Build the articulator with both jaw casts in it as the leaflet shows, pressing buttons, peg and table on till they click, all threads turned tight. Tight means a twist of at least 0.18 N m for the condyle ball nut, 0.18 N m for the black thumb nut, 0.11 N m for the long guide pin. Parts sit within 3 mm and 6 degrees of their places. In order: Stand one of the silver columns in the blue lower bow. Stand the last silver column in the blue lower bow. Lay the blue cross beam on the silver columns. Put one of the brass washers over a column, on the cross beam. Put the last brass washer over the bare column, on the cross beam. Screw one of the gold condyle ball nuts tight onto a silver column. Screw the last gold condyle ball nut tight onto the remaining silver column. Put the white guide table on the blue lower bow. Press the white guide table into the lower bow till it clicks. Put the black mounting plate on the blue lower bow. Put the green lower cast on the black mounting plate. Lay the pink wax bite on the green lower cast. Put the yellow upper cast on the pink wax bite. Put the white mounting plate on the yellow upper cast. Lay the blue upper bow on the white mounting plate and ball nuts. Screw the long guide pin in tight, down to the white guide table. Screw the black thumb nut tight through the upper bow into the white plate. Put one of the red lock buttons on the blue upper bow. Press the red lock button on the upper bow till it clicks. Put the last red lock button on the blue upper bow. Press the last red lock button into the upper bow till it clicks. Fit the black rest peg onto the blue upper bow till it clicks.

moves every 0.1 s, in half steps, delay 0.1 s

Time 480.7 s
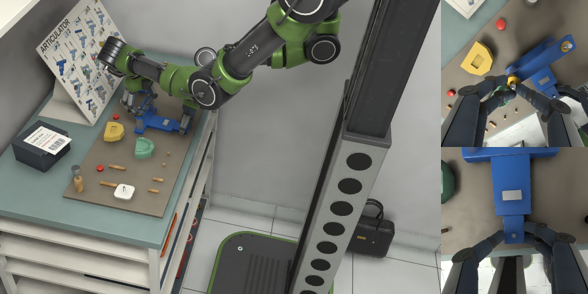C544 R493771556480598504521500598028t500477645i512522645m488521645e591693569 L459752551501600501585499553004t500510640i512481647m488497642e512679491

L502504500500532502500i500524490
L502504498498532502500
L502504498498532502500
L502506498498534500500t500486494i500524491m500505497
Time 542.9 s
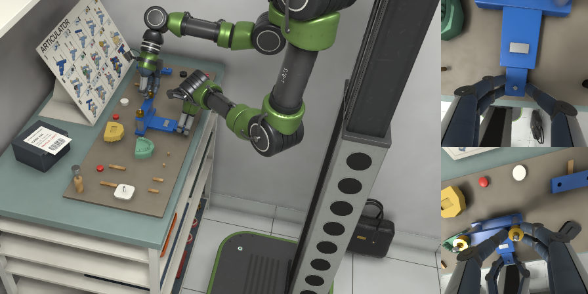C544 R463752574500600500530500595019t500481646i512517647m488518647e553691574 L493771555480598503520501598028t500524645i512479646m488479647e549694468

Rt500522489i500483493m500483492
Rt500524487i500482492m500481491
Ri500482493m500480492
Rt500523489i500483493
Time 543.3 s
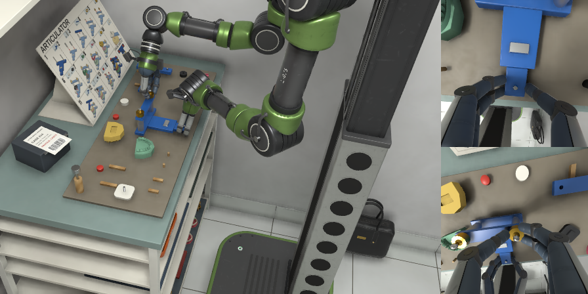C544 R463753574500600500527501596014t500484644i512515646m488517646e553691574 L493771555480598503520501598028t500524645i512479646m488479647e549694467

Rt500522489m500479492
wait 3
R502494498
hold
hold
L502500498
hold
hold
R502496500500510500500
R500496500500520500500
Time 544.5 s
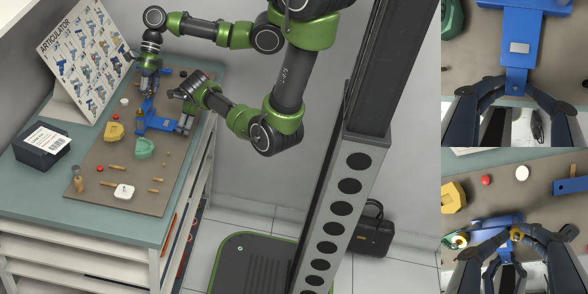C544 R463752574500600500527500596014t500484644i512514646m488517646e553691574 L493771555480598503521501598028t500524645i512479646m488479647e549694467

R500496500500528500500
R502496498500532500500
R502496498500532500500t500522490m500478490
R504498497500532500500t500520491i500486494m500476489 Lt500480492i500516493m500517494
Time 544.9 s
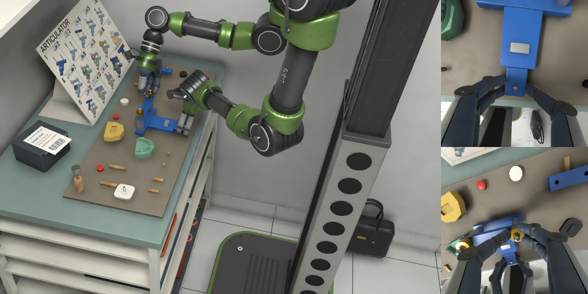C544 R463752575500600500540500591008t500490641i512511644m488518647e554691574 L493771555480598503521501598028t500524645i512479646m488479647e549694467

R505502497500532500500t500517492i500486494m500477490 Lt500477491i500518493m500519493
R505502497500532500500 Lt500475490i500520492m500521493
R505502497500532500500
R505504495500532498500
